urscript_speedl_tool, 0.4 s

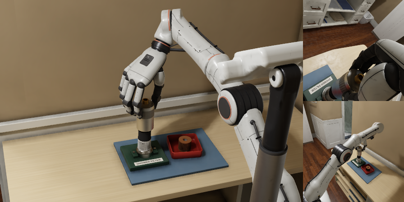R 8 880 1409, 0 100 0, -70 0 -72, 49, tips 21 33 176, 29 104 178, 5 102 178, -18 97 173, -39 100 155. Base. Camera 1095, 1 52 86, 100 -3 0

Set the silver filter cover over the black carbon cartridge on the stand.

speedl(in_tool([0.000, -0.001, 0.013, 0.00, 0.00, 0.00]), a=5)
rq_move(192)
set_thumb([0.000, 0.000, 0.000])
set_index([0.000, 0.000, 0.000])
set_middle([0.000, 0.000, 0.000])
set_ring([0.000, 0.000, 0.000])
set_little([0.000, 0.000, 0.000])
set_base([0.000, 0.000, 0.000])
